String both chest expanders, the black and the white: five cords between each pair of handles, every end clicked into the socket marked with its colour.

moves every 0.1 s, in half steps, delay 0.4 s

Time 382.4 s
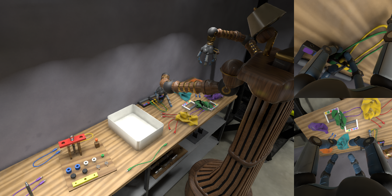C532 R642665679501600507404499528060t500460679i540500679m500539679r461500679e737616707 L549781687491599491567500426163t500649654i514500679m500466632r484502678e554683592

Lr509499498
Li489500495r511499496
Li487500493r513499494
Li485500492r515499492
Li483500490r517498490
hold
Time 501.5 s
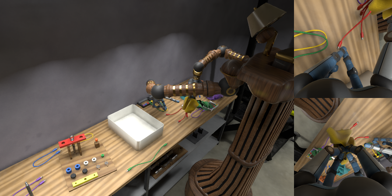C532 R609720623500600500430500572008t500496677i512507679m502523673r488509679e682640697 L552764636560579488578439483163t500649654i504508681m500466632r491499683e531670550

R477450495e482476487 L496496501497500494500
R477454497
R484466498
R492478499
hold
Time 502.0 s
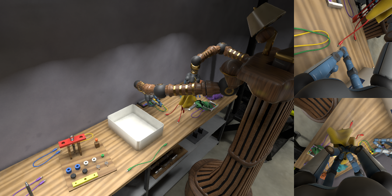C532 R603708623500600500430500572008t500496677i512507679m502523673r488509679e678634695 L543758638576563485562423488163t500649654i504508681m500466632r491499683e535675562

hold
hold
hold
hold
hold
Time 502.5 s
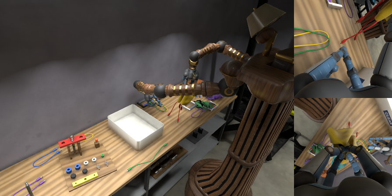C532 R599701623500600500430500572008t500496677i512507679m502523673r488509679e676630693 L543758638576563485562422488163t500649654i504508681m500466632r491499683e535675562

hold
hold
hold
R504498499 L506496499
R506496499
